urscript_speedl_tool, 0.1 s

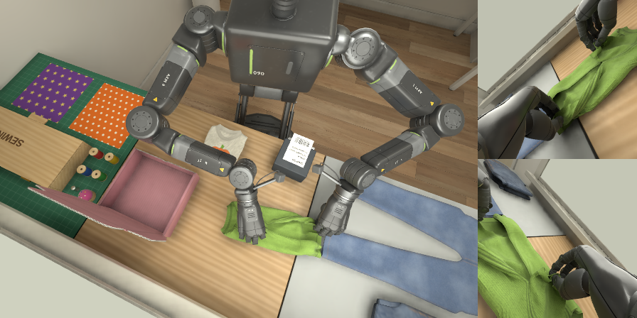R 47 732 39, 4 97 -24, 18 -24 -95, 0, tips 16 49 120, 25 56 125, 3 55 124, -13 52 122, -28 53 109. L 254 751 65, -7 98 -16, 41 18 89, 0, tips 17 -48 121, 18 -62 126, 4 -57 125, -12 -52 122, -28 -55 109. Base. Camera 779, -1 93 37, 100 1 0

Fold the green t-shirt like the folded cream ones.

speedl(in_tool([0.000, 0.000, 0.000, 0.00, 0.00, 0.00]), a=5) # right
rq_move(255) # right
set_thumb([0.000, 0.000, 0.000]) # right
set_index([0.000, 0.000, 0.000]) # right
set_middle([0.000, 0.000, 0.000]) # right
set_ring([0.000, 0.000, 0.000]) # right
set_little([0.000, 0.000, 0.000]) # right
speedl(in_tool([-0.009, -0.003, 0.003, 0.00, 0.00, 0.00]), a=5) # left
rq_move(255) # left
set_thumb([0.000, 0.000, 0.000]) # left
set_index([0.000, 0.000, 0.000]) # left
set_middle([0.000, 0.000, 0.000]) # left
set_ring([0.000, 0.000, 0.000]) # left
set_little([0.000, 0.000, 0.000]) # left
set_base([0.000, 0.000, 0.00])
